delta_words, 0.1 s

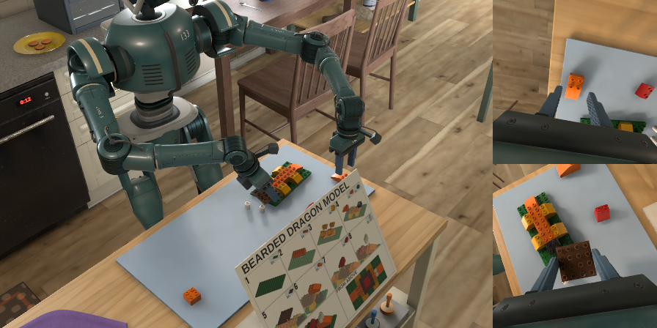R 16 1004 1153, 39 89 25, 55 0 -83, 63. L 255 1020 1270, -1 100 -1, -72 -1 -69, 47. Base. Camera 1088, -3 62 79, 100 4 0

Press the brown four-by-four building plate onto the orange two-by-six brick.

R right 21 up 3 away 50 tipaway 1 ccw 8 close 9 L right 0 B500500500
